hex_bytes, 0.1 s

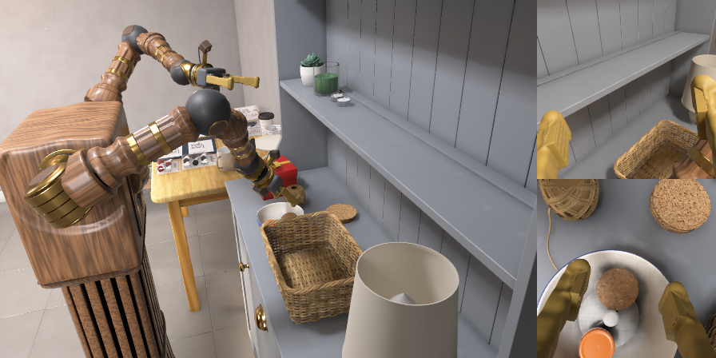R 3 617 1103, 46 79 41, 67 0 -74, 60. L -86 255 1077, 84 7 -54, -52 -21 -83, 100. Camera 736, -3 45 89, 100 8 0

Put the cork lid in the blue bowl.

7DC8046F07FE7E27F5674800800800800800800000
